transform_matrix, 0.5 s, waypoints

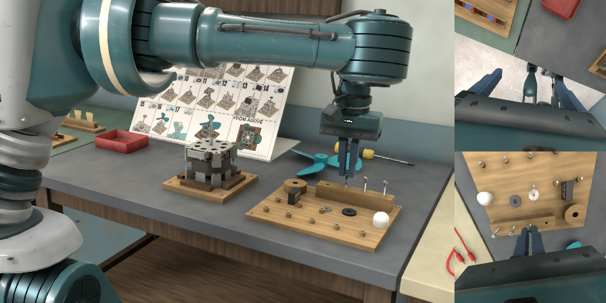R 380 -482 77, 0 -1 -100, 9 100 -1, 8. L 320 200 245, 0 0 -100, 0 -100 0, 110. Base. Camera -601 -594 435, 89 33 -32, 35 -93 1
right matrix: -0.996 0.087 -0.003 0.380 0.087 0.996 -0.007 -0.482 0.003 -0.007 -1.000 0.077; gripper: 0.008
left matrix: 1.000 0.000 0.000 0.320 0.000 -1.000 0.000 0.200 0.000 0.000 -1.000 0.245; gripper: 0.110
base: 0.000 0.000 0.000

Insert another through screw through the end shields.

right matrix: -0.996 0.088 -0.002 0.378 0.088 0.996 -0.007 -0.478 0.002 -0.007 -1.000 0.132; gripper: 0.000
